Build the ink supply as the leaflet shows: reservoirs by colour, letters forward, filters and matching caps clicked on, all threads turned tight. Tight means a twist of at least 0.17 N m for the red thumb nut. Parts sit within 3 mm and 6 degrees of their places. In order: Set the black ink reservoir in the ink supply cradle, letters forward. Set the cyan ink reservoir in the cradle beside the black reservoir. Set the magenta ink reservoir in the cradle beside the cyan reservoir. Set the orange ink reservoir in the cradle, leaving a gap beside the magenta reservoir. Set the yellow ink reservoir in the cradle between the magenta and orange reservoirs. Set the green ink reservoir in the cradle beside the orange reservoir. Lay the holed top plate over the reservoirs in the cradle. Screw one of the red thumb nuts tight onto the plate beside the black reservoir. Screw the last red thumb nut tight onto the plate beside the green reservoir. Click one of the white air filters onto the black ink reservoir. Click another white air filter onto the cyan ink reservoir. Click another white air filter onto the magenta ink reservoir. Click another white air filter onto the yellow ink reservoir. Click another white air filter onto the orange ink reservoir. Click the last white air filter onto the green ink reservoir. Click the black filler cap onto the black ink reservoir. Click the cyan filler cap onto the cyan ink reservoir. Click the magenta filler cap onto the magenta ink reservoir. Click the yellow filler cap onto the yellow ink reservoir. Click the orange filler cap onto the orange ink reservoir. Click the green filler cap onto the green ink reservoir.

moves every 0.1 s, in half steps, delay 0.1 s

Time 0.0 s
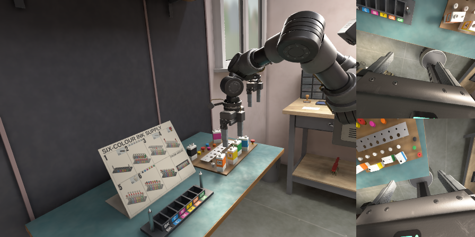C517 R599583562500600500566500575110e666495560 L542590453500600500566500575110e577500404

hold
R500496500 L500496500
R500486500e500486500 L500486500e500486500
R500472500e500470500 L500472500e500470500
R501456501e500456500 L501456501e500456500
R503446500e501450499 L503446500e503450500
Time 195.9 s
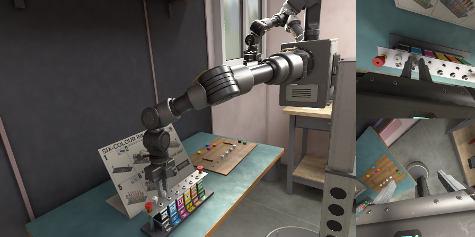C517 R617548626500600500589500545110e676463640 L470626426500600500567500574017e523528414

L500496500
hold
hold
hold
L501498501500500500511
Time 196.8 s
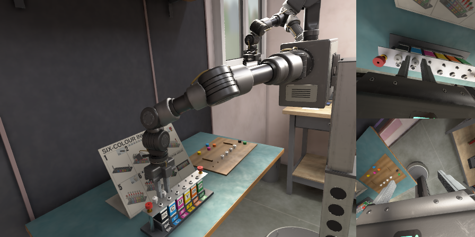C517 R617548626500600500589500545110e676463640 L470625426500600500567500574028e523528413

hold
L500490500
L500472500
L504460504
L512458514500502500500
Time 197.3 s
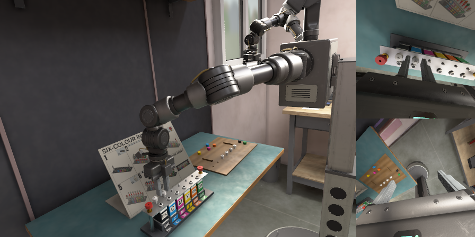C517 R617548626500600500589500545110e676463640 L470624426500600500567500574028e524527413

L524464530500504500500
L534472551500506500500
Re500500500 L547480572500506500503e508486488
L562486592499508499500
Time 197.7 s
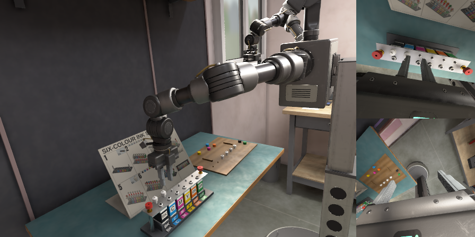C517 R617548626500600500589500545110e676463640 L474616432500600500569500573028e526525409

L572490607500512500505
L578494615501514499500
L581498618501516499500
L581498618501516499500
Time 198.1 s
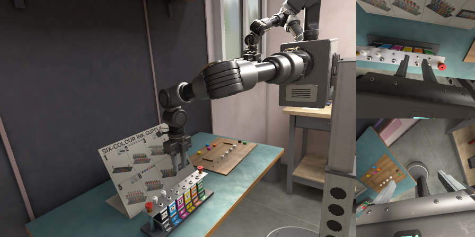C517 R617548626500600500589500545110e676463640 L489614453499600500574501567033e526523410

Re499500499 L580500617501516499500e463490556
L580500617501516499500
L578500618501516499500
L581502618500518497500
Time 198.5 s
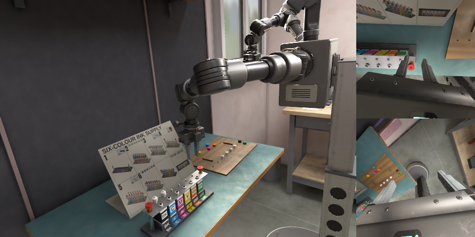C517 R617548626500600500589500545110e676463640 L504614475499600500581500558033e520522419

L580500617500518497500
L581500615500518500500e458494623
L578502615500516500500e463492630
L578504615500516500500e472498641
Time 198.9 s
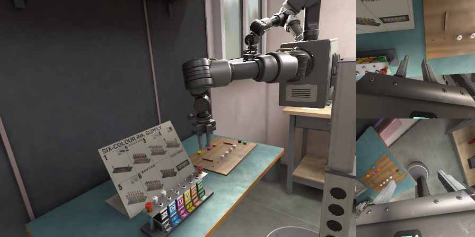C517 R617548626500600500589500545110e676463640 L518614495500600500587500550033e511521440

L578512615501516499500e481510642
L578524612501516499500e494518649
L571544603501514499500
L564568593500514500500
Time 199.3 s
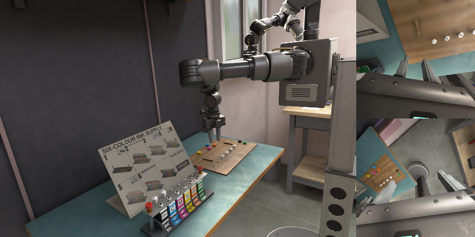C517 R617548626500600500589500545110e676462640 L535617519500600500592500539033e507522468

L549584571500512500500
L532590547501510499500
L516580524503506500500
L506562508501504501500
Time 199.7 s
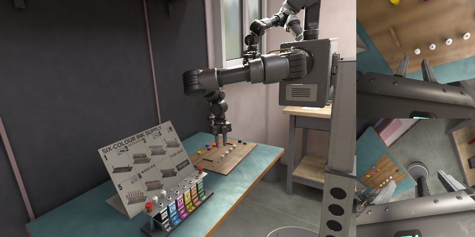C517 R617548627500600500589500545110e676462640 L544633532500600499595500532033e511534488

L501538501
L500518500
hold
hold
